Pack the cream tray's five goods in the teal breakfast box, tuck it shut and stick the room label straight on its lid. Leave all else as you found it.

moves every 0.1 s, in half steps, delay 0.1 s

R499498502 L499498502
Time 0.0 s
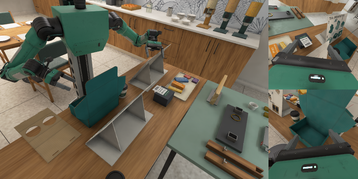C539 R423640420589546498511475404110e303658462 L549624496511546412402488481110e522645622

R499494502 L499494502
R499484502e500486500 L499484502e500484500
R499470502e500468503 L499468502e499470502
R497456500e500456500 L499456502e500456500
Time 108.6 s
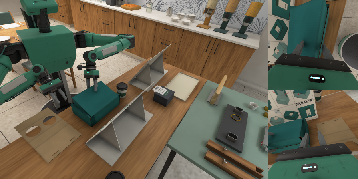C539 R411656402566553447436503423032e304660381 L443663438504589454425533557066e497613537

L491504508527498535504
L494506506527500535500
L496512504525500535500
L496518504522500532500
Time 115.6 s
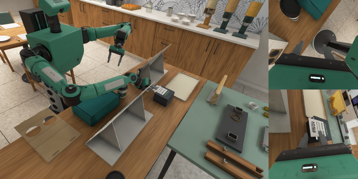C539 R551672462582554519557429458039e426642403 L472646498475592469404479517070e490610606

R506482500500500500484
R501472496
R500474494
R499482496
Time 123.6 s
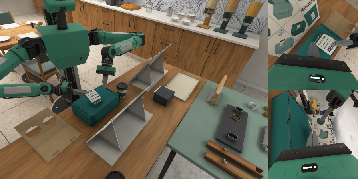C539 R439656422599513507514401490000e292647407 L465647426493577436401500511000e518609541

hold
R503518497503496506500 L491514492
R505540494506494508500 L484532479
R503548494507498510500 L477548468
R497548500507500510500 L474556466
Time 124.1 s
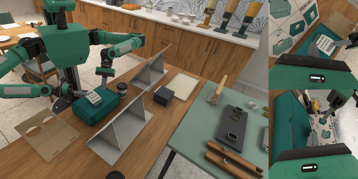C539 R440659421598516510517402488000e293643406 L464650424493577436401500511000e517611538

R496528504 L470558465499500499500
L472558466e481524456
R500498503499500501500 L480548474e486520468
R500498503 L491536486
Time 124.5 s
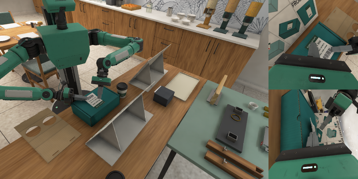C539 R440666421598519510521403485000e294644406 L458663416493577436401500511000e514617529

L497526497
L499518501
L499514501
L499514501
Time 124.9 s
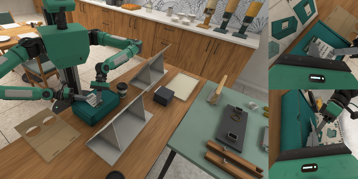C539 R440666421597520510521403486000e294643406 L457668414493576436401501511000e513619526

hold
hold
R500494503500500500512
R500490503
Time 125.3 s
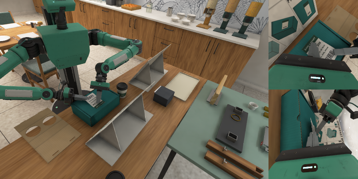C539 R440666421597520510521403486000e294643406 L457668414493576435401501511000e513620526

hold
R496496504
R482496514
R463490526 L497510503
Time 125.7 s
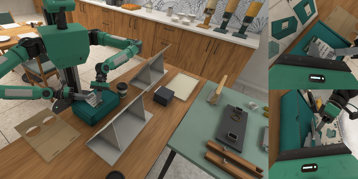C539 R440665421597520510521403486012e294643406 L457668414493576435401501511000e513620526

R448478536 L490494507
R443468545 L479480516
R448466542 L467480524
R459472536 L465496530
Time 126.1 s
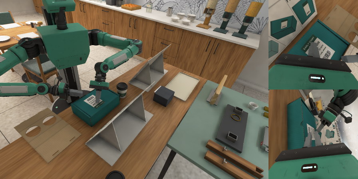C539 R430661428597520510521403485012e284643409 L455667415493576436401500511000e513619526

R478484521 L474514522
L488522510
L496516504
L497504506
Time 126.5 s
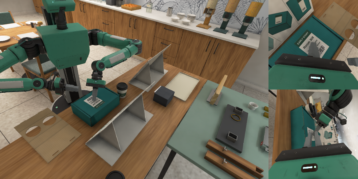C539 R424658432597520510521403485012e279642412 L449668419493577436401500511000e513620526

L491490510
L481476518e497482497
L470480524e497482497
L463500529
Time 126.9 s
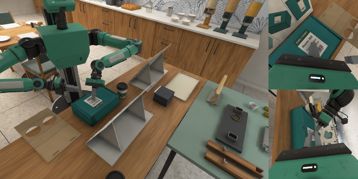C539 R425658432597520510521403485012e279642412 L448666421493576436401500511000e513618526

L473516521
L488520510
L497516506
hold
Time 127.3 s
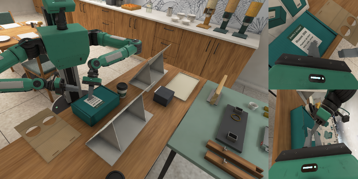C539 R424658432597520510521403485012e279642412 L442668425493577436401500511000e512619525

hold
L500480506
L502452513501500501511
L511428535e513460531
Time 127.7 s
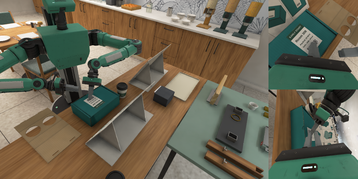C539 R425658432597520510521403485012e279642412 L442668425493577436401500511000e512619525

L521424563500500500514e524454557
L526426581
L526436587500500500506
L523448573
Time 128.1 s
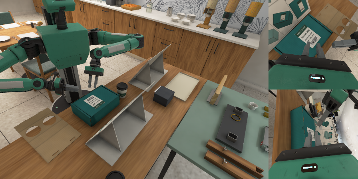C539 R424658432597520510521403485012e279642412 L446653436493576436401500511024e516610536

L516462553
L508478529
hold
hold
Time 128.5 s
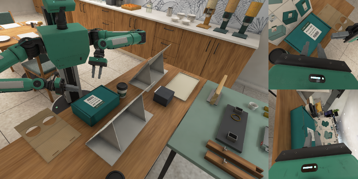C539 R425658432597520510521403485012e279642412 L449644447493576436401500511030e520607547

hold
hold
hold
hold
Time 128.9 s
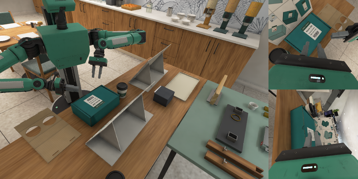C539 R425658432597520510521403485012e279642412 L449644447493577436401500511030e520607547

hold
hold
hold
hold
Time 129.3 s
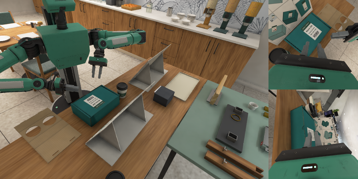C539 R425658432597520510521403485012e279642412 L449644447493577436401500511030e520607547

hold
hold
hold
hold
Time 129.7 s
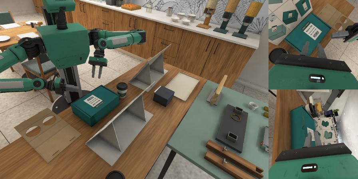C539 R425658432597520510521403485012e279642412 L449644447493577436401500511030e520607547

done
